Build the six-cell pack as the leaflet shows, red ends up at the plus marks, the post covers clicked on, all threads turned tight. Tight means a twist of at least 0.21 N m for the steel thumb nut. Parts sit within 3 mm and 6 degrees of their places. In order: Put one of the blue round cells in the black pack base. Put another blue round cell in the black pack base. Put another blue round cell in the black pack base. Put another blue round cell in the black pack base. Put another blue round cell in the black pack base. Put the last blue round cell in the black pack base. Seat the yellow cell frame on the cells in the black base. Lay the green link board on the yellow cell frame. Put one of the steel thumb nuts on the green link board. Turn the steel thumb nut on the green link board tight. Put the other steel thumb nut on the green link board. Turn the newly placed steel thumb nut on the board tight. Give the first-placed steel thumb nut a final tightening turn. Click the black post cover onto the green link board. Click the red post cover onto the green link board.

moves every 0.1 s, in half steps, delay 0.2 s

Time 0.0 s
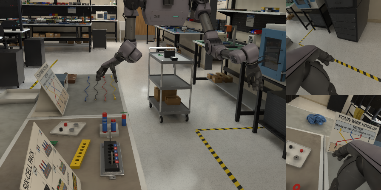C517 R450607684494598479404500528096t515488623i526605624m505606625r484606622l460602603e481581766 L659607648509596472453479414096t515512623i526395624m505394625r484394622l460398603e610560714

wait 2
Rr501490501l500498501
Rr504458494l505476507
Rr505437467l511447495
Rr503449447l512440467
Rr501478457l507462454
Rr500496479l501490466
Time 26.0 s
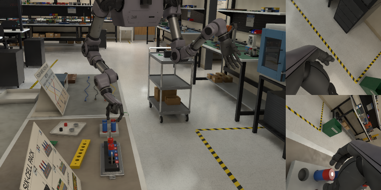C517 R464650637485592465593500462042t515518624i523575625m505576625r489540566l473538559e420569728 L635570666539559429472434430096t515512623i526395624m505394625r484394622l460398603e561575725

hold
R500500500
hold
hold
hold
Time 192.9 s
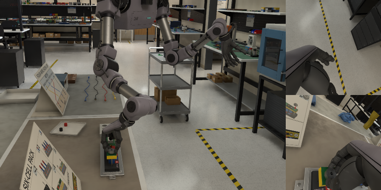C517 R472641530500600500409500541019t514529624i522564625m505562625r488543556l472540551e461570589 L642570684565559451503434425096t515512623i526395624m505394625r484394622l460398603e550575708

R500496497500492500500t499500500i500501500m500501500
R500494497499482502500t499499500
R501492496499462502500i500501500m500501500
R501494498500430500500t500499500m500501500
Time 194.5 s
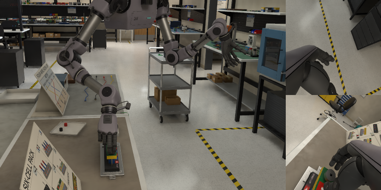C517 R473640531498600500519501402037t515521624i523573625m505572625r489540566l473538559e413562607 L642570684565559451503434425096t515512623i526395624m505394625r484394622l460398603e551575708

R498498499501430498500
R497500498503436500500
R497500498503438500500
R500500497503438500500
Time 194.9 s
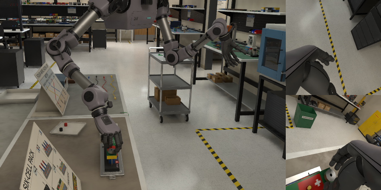C517 R473640531499600499575500434037t515521624i523573625m505572625r489540566l473538560e406551597 L642570684565559451503434425096t515512623i526395624m505394625r484394622l460398603e551575708

R500498497503440500500
R500496497503436500500
R501496498503424500500
R503496500504414498500
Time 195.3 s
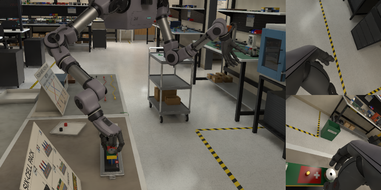C517 R472640531499600499597501474037t515521624i523573625m505572625r489540566l473538560e407543586 L642570684565559452503434425096t515512623i526395624m505394625r484394622l460398603e550575708

R503498500504408498500
R501502498503396500500
R501506498502390501500
R503506500502394501500
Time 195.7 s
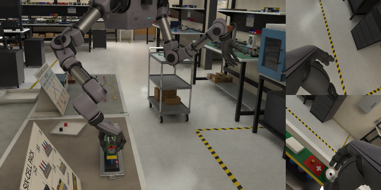C517 R472640530499600499594501535037t515521624i523573625m505572625r489540566l473538560e419548579 L642570684565559452503434425096t515512623i526395624m505394625r484394622l460398603e550575708

R503502502503428502500
R503498502505472503500
R499500502503494502500
hold
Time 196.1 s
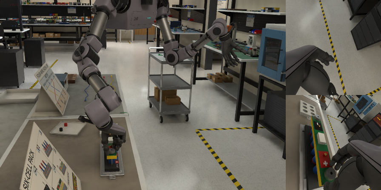C517 R472641530501600499548501588037t515521624i523573625m505572625r489540566l473538560e442556575 L642570684565558452503434425096t515512623i526395624m505394625r484394622l460398603e550575708

hold
R500498500500504500500t500501500i500499500
R500498500500506500500t500505500i500496500m500496500
R498500499500506500500t500508500i499492500m500493500
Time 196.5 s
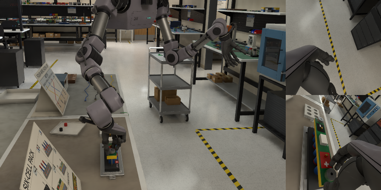C517 R472641530500600500545500589037t515521624i523573625m505572625r489540566l473538560e445556575 L642570684565559451503434425096t515512623i526395624m505394625r484394622l460398603e550575708

R500500500500508500500t500510500i499490500m500490500
R500500500500518500500t500502500i500499500m500499500
R499500502500532500500t501507498i500498499m500499499r500500499l500500499
R500500500500564500500t502513496i500495498m500497498r500500497l500500497
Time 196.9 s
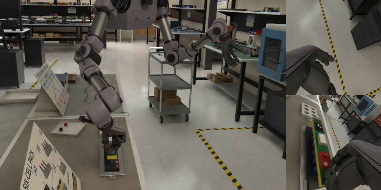C517 R472641530500600500550500587023t515527624i522566626m505566625r489540566l473538560e443556575 L642570684565559451503434425096t515512623i526395624m505394625r484394622l460398603e551575708

R500502500500594500500t502516495i499492498m500494498
R499500502500606500500r500500497
R500500503498604499500t502514496i499491498m500493498r500500497l500500498
R500500503498594499500l500500498
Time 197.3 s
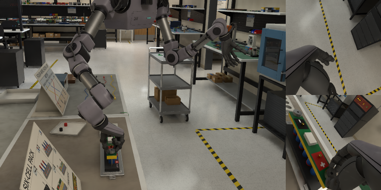C517 R472641530499600500583501556021t515530624i522566625m505565624r489540563l473538557e428552578 L642570684565559451503434425096t515512623i526395624m505394625r484394622l460398603e551575708

R502500501500580497500r500500497l500500498
R500502500498572499500l500500498
R500502500498566499500t502515496r500501497l500501498
R502502501498564499500
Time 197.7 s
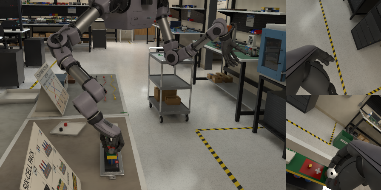C517 R472641530499600501599502490020t514530624i522565625m505565624r489540560l473538555e411544583 L642570684565559451503434425096t515512623i526395624m505394625r484394622l460398603e551575708

R502500501498562499500r500501498l500501498
R502500501497562500500
R503502500497564500500
R503502500497570500500r500502499l500501499
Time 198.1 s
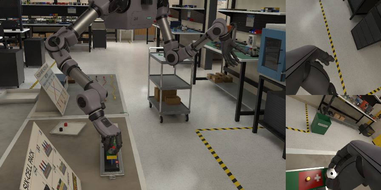C517 R472641531499600501583501445020t514530624i522565625m505565625r488541557l473539553e406549594 L642570684565559451503434425096t515512623i526395624m505394625r484394622l460398603e551575708

R501502498497576500500
R501502498497590500500
R501502498497602500500
R501502498499608502500
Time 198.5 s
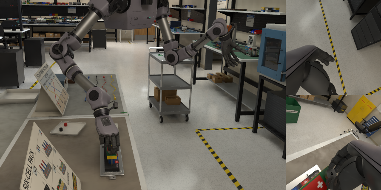C517 R472641531500600501545501411020t513529624i522564625m505565625r488543556l472540551e409557604 L642570684565559451503434425096t515512623i526395624m505394625r484394622l460398603e550575708

R501500498499610502500
R501500498500610503500
R502502497500610503500t504516496i499493498
R500500497500610503500
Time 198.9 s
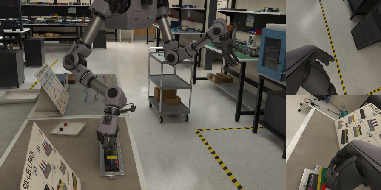C517 R472641530501600500469501405020t513529624i522564625m505564624r488543556l472540551e424570610 L642570684565559452503434425096t515512623i526395624m505394625r484394622l460398603e550575708

R500500497500608503500
R501500498502610504500
R501500498502610504500
R500500497500608503500
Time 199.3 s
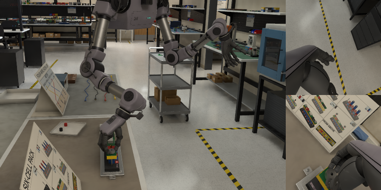C517 R472641530501600500409501458020t514529624i522564625m505564624r488543556l472540551e445575604 L642570684565559452503434425096t515512623i526395624m505394625r484394622l460398603e550575708

R500500500502594501500
R500498500502556501500
R500498500502518501500
hold
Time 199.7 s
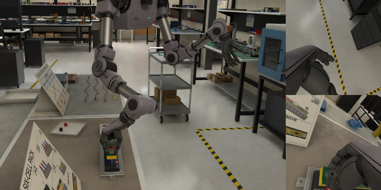C517 R472641530500600499406501534020t513530624i522564625m505565625r488543556l472540551e459570591 L642570684565558451503434425096t515512623i526395624m505394625r484394622l460398603e550575708

hold
R500500500502498501500t503510497i500496498m500495498
R502500501500494500500t501502500i500499500m500499500
R502498501500486500500t500499500i500501500m500501500
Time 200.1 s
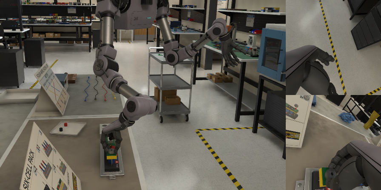C517 R472641530500600500409500541020t514530624i522564625m505565625r488543556l472540551e461570589 L642570684565559451503434425096t515512623i526395624m505394625r484394622l460398603e550575708

R499494502500472500500
R500494500500436500500t500499500m500501500
R500496500500404500500i500501500m500501500
R499498502500390500500t500496500i500504500m500504500
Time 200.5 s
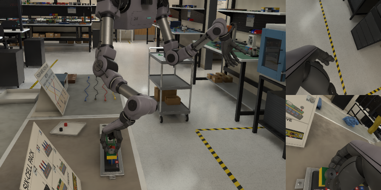C517 R472640530500600500404500530023t514528625i522566625m505566625r488543556l472540551e459571591 L642570684565559451503434425096t515512623i526395624m505394625r484394622l460398603e551575708

R499500502500384500500t500493500i501506500m500506500r500498504l500499503
R499500502500382500500t501494500r500497506l500499504
R499500502498386499500m500502500r500497507l500499505
R500500500500384497500r500499506l500499505
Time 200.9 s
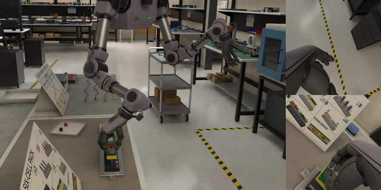C517 R472640530499600501411500453030t514524625i522569625m505570625r488543556l472540552e445575604 L642570684565559451503434425096t515512623i526395624m505394625r484394622l460398603e551575708

R500500500500386497500r500500504
R498500499500382497500l500499503
R497500500500384497500r500500501
R500498500500394497500r500500501
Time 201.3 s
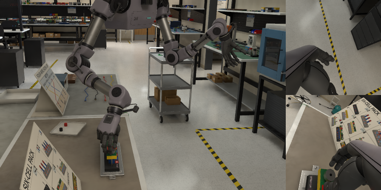C517 R472640530499600500477500403036t515521625i523572625m505572625r489540565l473538558e422569610 L642570684565559451503434425096t515512623i526395624m505394625r484394622l460398603e551575708

R500498500502406497500
R498498499502418497500
R500498497500430497500
R500498497501436498500
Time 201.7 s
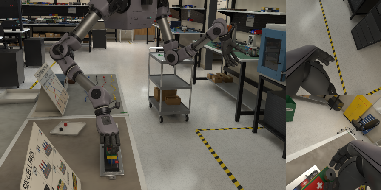C517 R472640531499600500554501416036t515521625i523572625m505572625r489540566l473537560e408555602 L642570684565559451503434425096t515512623i526395624m505394625r484394622l460398603e551575708

R500498497503438500500
R500498497501440498500
R501498498501440498500
R501498498503440500500
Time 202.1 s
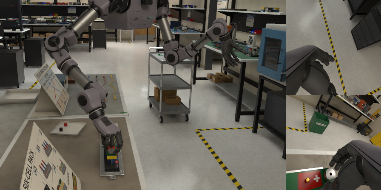C517 R472640530499600500588501452036t515521625i523572625m505572625r489540566l473537560e406547592 L642570684565559451503434425096t515512623i526395624m505394625r484394622l460398603e551575708

R501496498503438500500
R501496498503420500500
R501496498500400500500
R504498498501390498500
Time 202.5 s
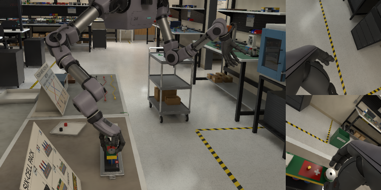C517 R472640530499600500600501496036t515521625i523572625m505572625r489540566l473537560e411543582 L642570684565559452503434425096t515512623i526395624m505394625r484394622l460398603e550575708

R501502498503386500500
R503506500503386502500
R502506501502390504500
R505502503503422502500
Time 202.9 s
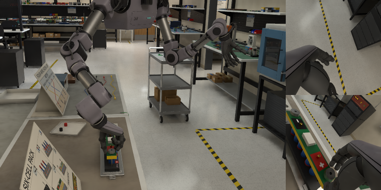C517 R472640530501600499572500569036t515521625i523572625m505572625r489540566l473537560e432553577 L642570684565559452503434425096t515512623i526395624m505394625r484394622l460398603e550575708

R503500502502468504500
hold
hold
hold
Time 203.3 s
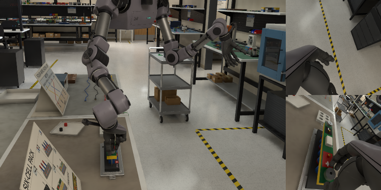C517 R472641530501600500525500597036t515521625i523572625m505572625r489540566l473537560e452557574 L642570684565559452503434425096t515512623i526395624m505394625r484394622l460398603e550575708

hold
Rt500504500i500498500m500498500
Rt500506500i500496500m500496500
R497500500i500496500m500496500
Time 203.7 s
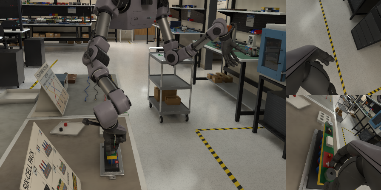C517 R472641530500600500525500597036t515521625i523572625m505572625r489540566l473537560e452557574 L642570684565559451503434425096t515512623i526395624m505394625r484394622l460398603e550575708

Rt500505500i500496500m500496500
Rt500505500i500496500m500496500
Rt500505500i500496500m500496500
Rt500500499i500496500m500496500
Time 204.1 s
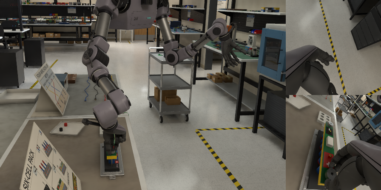C517 R472641530499600500525500597025t515527625i522567625m505567625r489540566l473537560e452557574 L642570684565559451503434425096t515512623i526395624m505394625r484394622l460398603e551575708

Rt500505499i500499500m500499500
Rt502520494i499492498m500492497r500500498l500500498
Rt504534487i499486495m500486494r500500497
Rt505538482i499482493m500483492l500500497
Rm500482491r500500497
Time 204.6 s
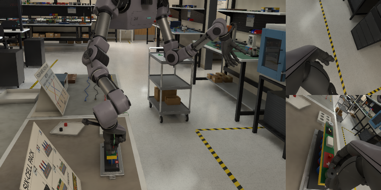C517 R472641530499600500525500597020t515530624i522564625m505565625r489540565l473537559e452557574 L642570684565559451503434425096t515512623i526395624m505394625r484394622l460398603e551575708

Rt504537482i498481493m500481491r500500497l500500498
Rl500500498
Rr500500497l500500498
hold
Rr500501497l500501498
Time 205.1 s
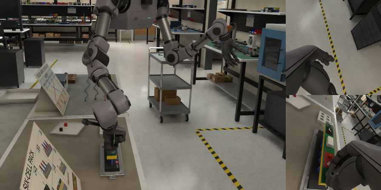C517 R472641530499600500525500597018t515531624i522564625m505565625r489540561l473537555e452557574 L642570684565559451503434425096t515512623i526395624m505394625r484394622l460398603e551575708

hold
R502500501500506500500
R502500501500524500500r500501499l500501498
R500500500500540500500
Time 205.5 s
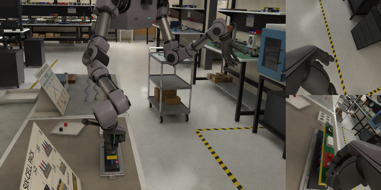C517 R472641530499600500525500597018t515531624i522564625m505564625r488541558l473538553e452557574 L642570684565559451503434425096t515512623i526395624m505394625r484394622l460398603e551575708

R500498500500548500500
R501498498500552500500t507537482r500501499l500501499
R501500498500556497500
R501500498500554497500
